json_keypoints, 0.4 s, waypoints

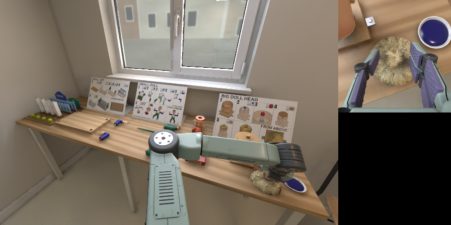R 761 -240 71, 54 -19 -82, -34 -94 0, 52. Base. Head 20 28. Camera 242 31 574, 83 30 -47, 34 -94 0
{"arm": {"points": [696.7, -216.5, 169.8, 773.3, -205.9, 71.2, 749.1, -273.9, 71.5]}, "base": [0.0, 0.0, 0.000], "head": [0.351, 0.489]}

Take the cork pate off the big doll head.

{"arm": {"points": [708.8, -209.6, 267.6, 783.5, -196.9, 167.8, 760.5, -265.3, 167.9]}, "head": [0.349, 0.488]}
